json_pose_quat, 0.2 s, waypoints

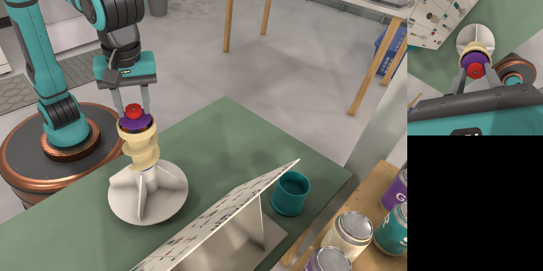R 703 -146 330, 0 0 -100, -69 -72 0, 43. Base. Camera 1092 -475 724, -39 61 -69, 84 55 2
{"arm": {"position": [0.703, -0.146, 0.330], "rotation": [0.002, -0.928, 0.372, 0.000], "gripper": 0.043}, "base": [0.000, 0.000, 0.000]}

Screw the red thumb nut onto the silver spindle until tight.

{"arm": {"position": [0.703, -0.145, 0.330], "rotation": [0.002, -0.935, 0.356, 0.001], "gripper": 0.029}}
